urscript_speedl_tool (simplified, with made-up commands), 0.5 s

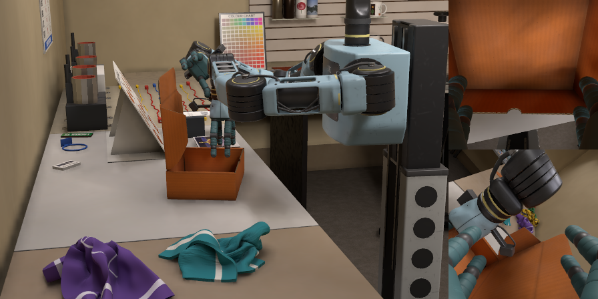R -69 286 1846, 7 16 -98, -58 -79 -17, 87, tips 18 -51 131, 19 52 131, -19 51 131, -19 -51 131. L -10 466 1762, 1 100 -1, 12 1 99, 112, tips 19 66 131, 19 -67 131, -19 -66 131, -19 67 131. Base. Camera 575, 0 26 97, 100 2 0

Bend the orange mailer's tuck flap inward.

right: speedl(in_tool([-0.016, 0.029, 0.033, 0.00, 0.00, 0.00]), a=5)
right: rq_move(56)
right: set_thumb([0.000, 0.000, 0.000])
right: set_index([0.000, 0.000, 0.000])
right: set_middle([0.000, 0.000, 0.000])
right: set_ring([0.000, 0.000, 0.000])
left: speedl(in_tool([0.001, 0.021, 0.131, 0.00, 0.00, 0.00]), a=5)
left: rq_move(0)
left: set_thumb([0.000, 0.000, 0.000])
left: set_index([0.000, 0.000, 0.000])
left: set_middle([0.000, 0.000, 0.000])
left: set_ring([0.000, 0.000, 0.000])
set_base([0.000, 0.000, -0.003])
